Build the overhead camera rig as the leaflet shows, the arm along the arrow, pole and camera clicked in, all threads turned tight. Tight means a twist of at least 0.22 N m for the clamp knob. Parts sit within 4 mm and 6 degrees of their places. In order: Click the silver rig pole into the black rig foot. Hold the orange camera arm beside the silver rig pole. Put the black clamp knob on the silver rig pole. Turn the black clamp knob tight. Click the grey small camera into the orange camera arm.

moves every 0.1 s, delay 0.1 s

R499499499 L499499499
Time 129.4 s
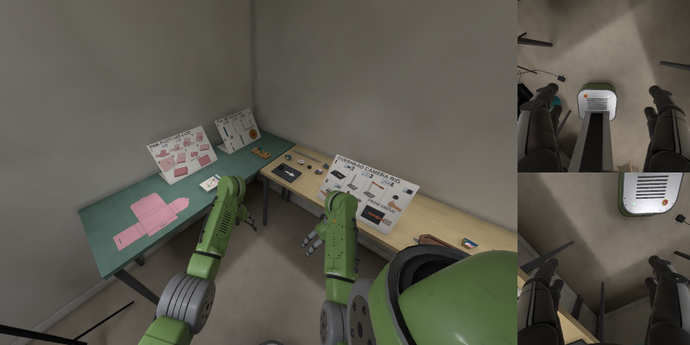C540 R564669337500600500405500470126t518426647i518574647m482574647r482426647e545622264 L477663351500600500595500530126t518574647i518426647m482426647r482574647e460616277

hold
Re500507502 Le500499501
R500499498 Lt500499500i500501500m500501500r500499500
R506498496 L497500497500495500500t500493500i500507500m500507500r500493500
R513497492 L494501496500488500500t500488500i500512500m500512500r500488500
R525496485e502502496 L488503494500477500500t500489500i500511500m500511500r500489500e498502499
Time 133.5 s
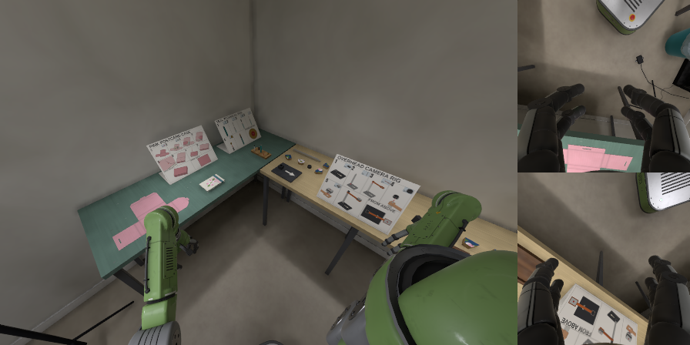C540 R645661326500600500400500500126t518426647i518574647m482574647r482426647e583612282 L421679329500600501461500408056t518536647i518464646m482464646r482536646e439642258

R520498472500503499500 L477506490500454500500
R515498477500502499500 L481505492500462500500
R508499485 L487503494500474500500
R503499492 L493502496500486500500
R501499496
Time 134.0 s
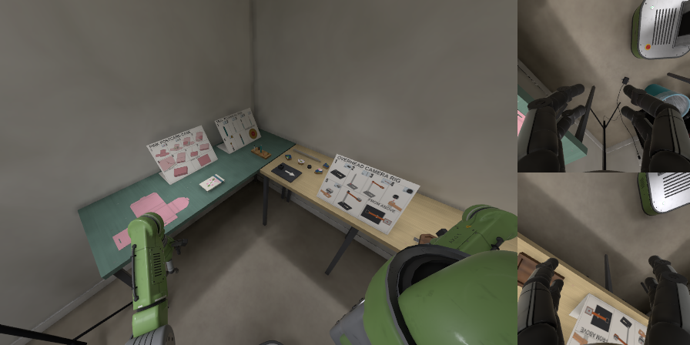C540 R653661315500600500400500504126t518426647i518574647m482574647r482426647e586612278 L411681326500600500525500403056t518536647i518464646m482464646r482536646e436643257

hold
hold
R499499499500501500500
hold
hold
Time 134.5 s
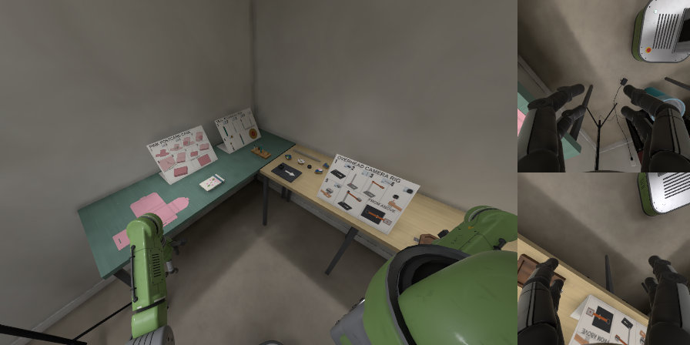C540 R653661314500600500400500505126t518426647i518574647m482574647r482426647e586612278 L411682325500600500529500404056t518536647i518464646m482464646r482536646e436643256

L499499498
hold
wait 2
B501500499
B504500498
B507500496
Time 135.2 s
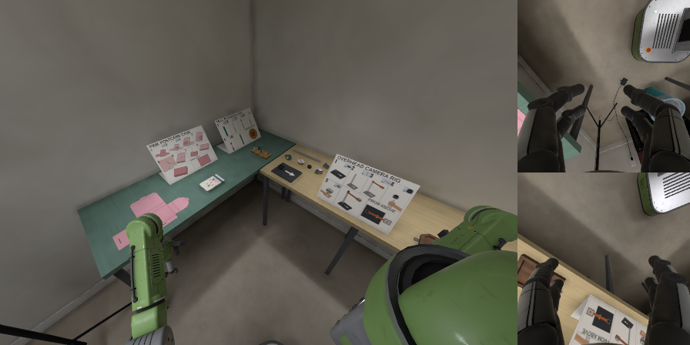C540 R653661315500600500400500505126t518426647i518574647m482574647r482426647e586612279 L411681325500600500529500404056t518536647i518464646m482464646r482536646e436643257

B511500493
B515499491
B519499489
L499500500 B522499486
B526499484
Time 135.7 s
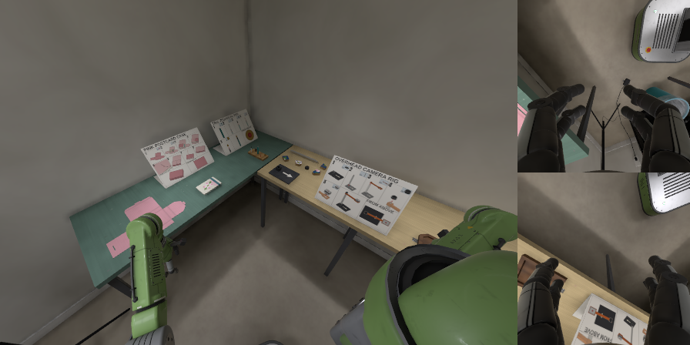C540 R653661315500600500400500505126t518426647i518574647m482574647r482426647e586612279 L411681325500600500529500404056t518536647i518464646m482464646r482536646e436643257

B529499482
B532499480
B535498478
B538498477
B541498475
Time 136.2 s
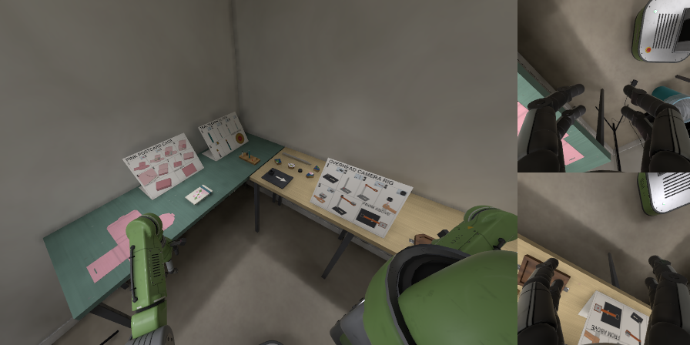C540 R653661315500600500400500505126t518426647i518574647m482574647r482426647e586612280 L411681325500600500529500404056t518536647i518464646m482464646r482536646e436643260

B544498473
B547498471
B550497470
B552497468
B553497467
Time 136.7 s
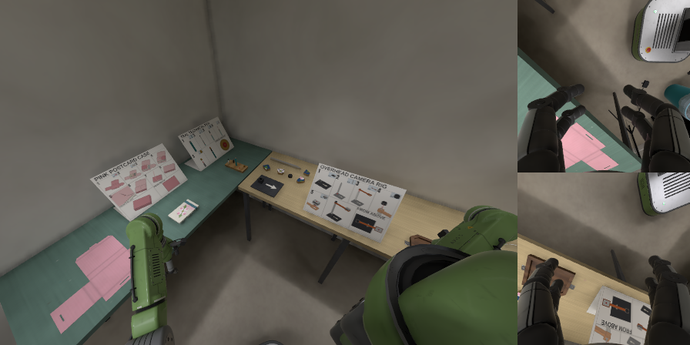C540 R653661315500600500400500505126t518426647i518574647m482574647r482426647e586612279 L411681325500600500529500404056t518536647i518464646m482464646r482536646e436643257

B555497466
B557497466
B559497464
B560496463
B561496462
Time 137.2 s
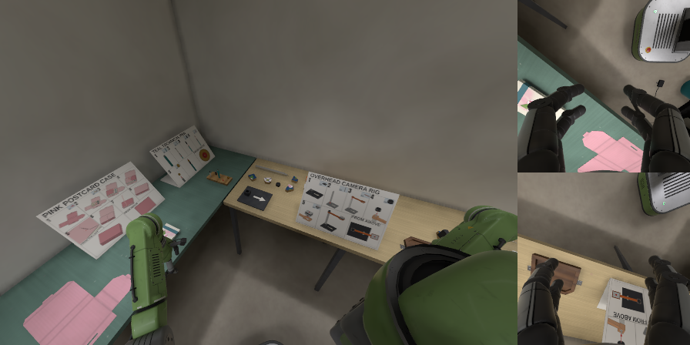C540 R653661315500600500400500505126t518426647i518574647m482574647r482426647e586612281 L411681325500600500529500404056t518536647i518464646m482464646r482536646e436643261

B562496462
B563496462
B563496461
B563497461
B563497461
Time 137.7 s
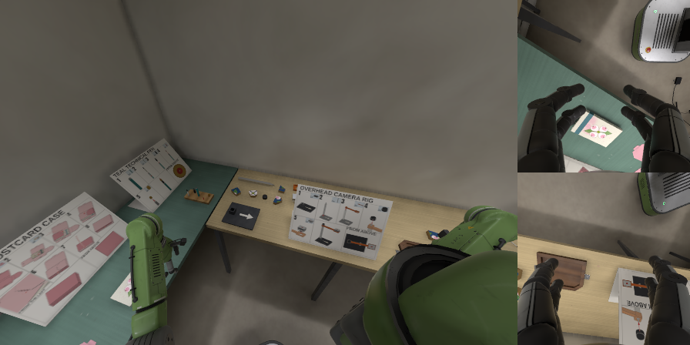C540 R653661314500600500400500505126t518426647i518574647m482574647r482426647e586612280 L411682325500600500529500404056t518536647i518464646m482464646r482536646e436643260

B563496461
B562496462
B562496462
B561496463
B560496463
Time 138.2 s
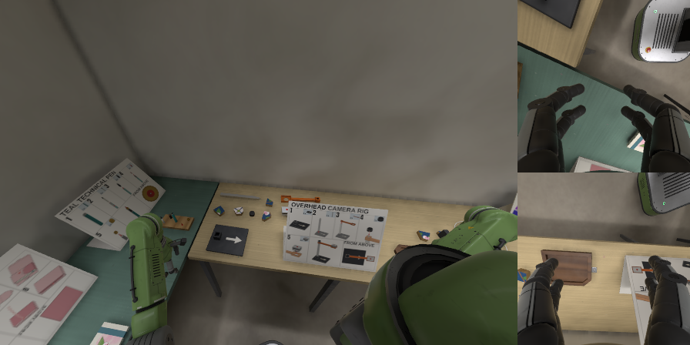C540 R653661314500600500400500505126t518426647i518574647m482574647r482426647e587612278 L411682325500600500529500404056t518536647i518464646m482464646r482536646e436643256

B558497464
B557497465
B555497466
B554497467
B552497468
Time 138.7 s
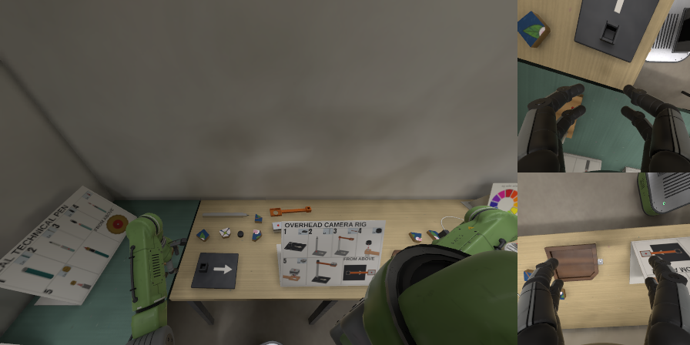C540 R653661314500600500400500505126t518426647i518574647m482574647r482426647e587612280 L411682325500600500529500404056t518536647i518464646m482464646r482536646e436643259

B550497470
B546498471
B544498473
B542498474
B538498477
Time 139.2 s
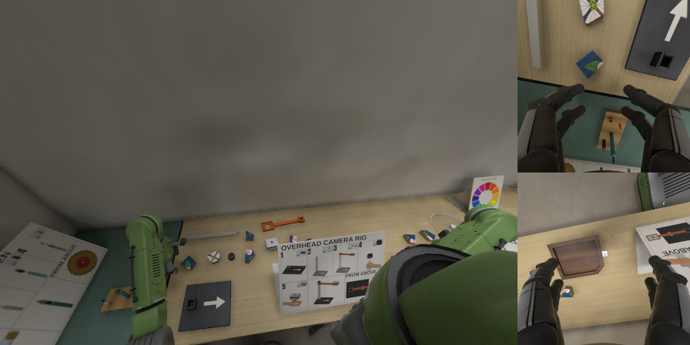C540 R653661314500600500400500505126t518426647i518574647m482574647r482426647e586612279 L411681325500600500529500404056t518536647i518464646m482464646r482536646e436643258

B535498479
B532499480
B529499482
B526499484
B522499486
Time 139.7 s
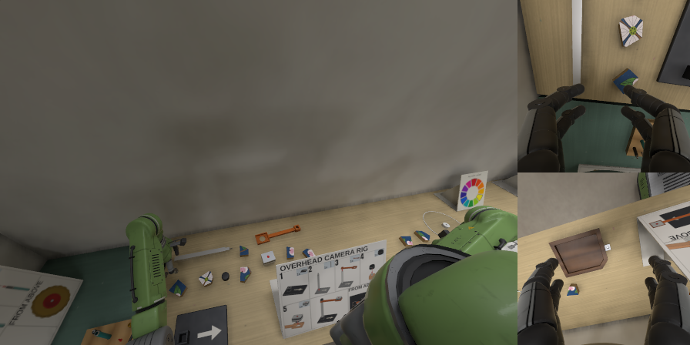C540 R653661314500600500400500505126t518426647i518574647m482574647r482426647e586612278 L411682325500600500529500404056t518536647i518464646m482464646r482536646e436643257

B518499489
B515499491
B512500493
B508500495
hold
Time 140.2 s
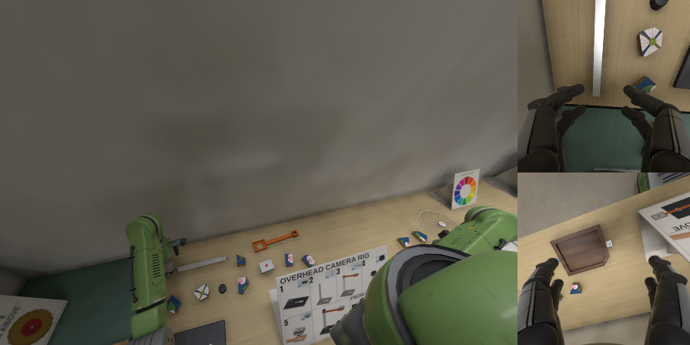C540 R653661314500600500400500505126t518426647i518574647m482574647r482426647e586612278 L411681325500600500529500404056t518536647i518464646m482464646r482536646e436643255

hold
hold
hold
hold
hold
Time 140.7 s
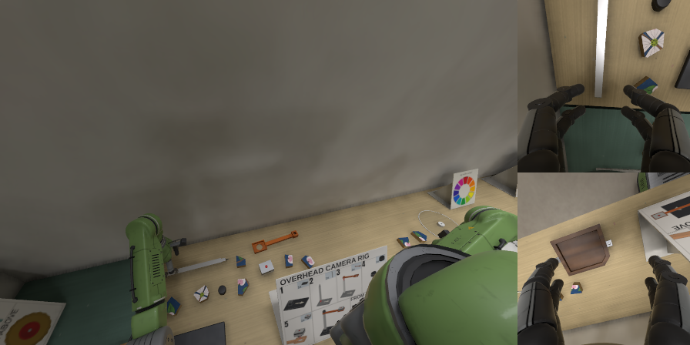C540 R653661314500600500400500505126t518426647i518574647m482574647r482426647e586612278 L411681325500600500529500404056t518536647i518464646m482464646r482536646e436643256

L504506503
L509513506500501500500
L515524510500502500500
L518531512500502500500
L514528509
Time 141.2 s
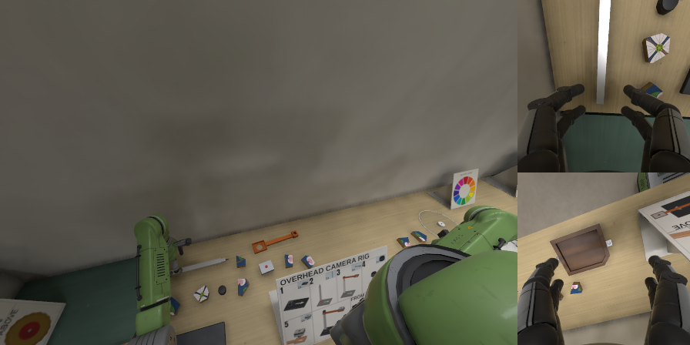C540 R653661315500600500400500505126t518426647i518574647m482574647r482426647e586612278 L416689329500600499527499404056t518536647i518464646m482464646r482536646e438644257

L506520504501501500500
L502511500
hold
hold
hold
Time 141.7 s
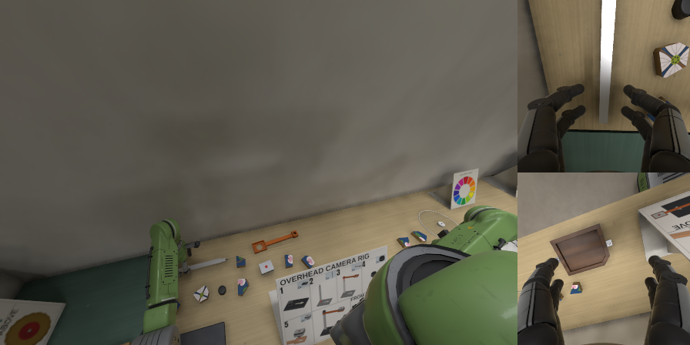C540 R653661314500600500400500505126t518426647i518574647m482574647r482426647e586612278 L419697331500600500526500403056t518536647i518464646m482464646r482536646e439645257

hold
L503507500t500497500i500503500m500503500r500497500
L506515500500501499500t500495500i500505500m500505500r500495500
L507522499t500495500
L505525499501501500500t500495500i500505500m500505500r500495500
